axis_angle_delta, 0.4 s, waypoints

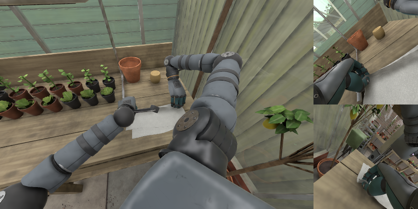R 184 -448 26, -13 11 -98, -73 66 17, 0, tips 16 45 122, 21 58 125, 4 57 124, -12 54 122, -28 56 109. L 362 -282 30, 16 -16 -97, -69 69 -23, 0, tips 17 -46 121, 21 -59 125, 4 -57 123, -12 -55 122, -28 -57 109. Camera 94 -70 466, 33 -55 -77, -85 -52 0

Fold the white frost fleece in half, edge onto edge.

right position: 0.0 0.0 0.0; rotation: 0.80 0.34 0.49 0.4; gripper: 3.0; thumb: 0.0 -2.5 0.2; index: 0.0 1.6 0.0; middle: 0.0 1.5 0.1; ring: 0.0 2.0 0.0; little: 0.0 1.9 0.0
left position: 0.0 0.0 0.0; rotation: 0.69 0.50 0.53 0.8; gripper: 3.0; thumb: -0.1 2.6 0.4; index: 0.0 -1.5 0.1; middle: 0.0 -1.5 0.2; ring: 0.0 -1.7 0.0; little: 0.0 -1.7 0.0
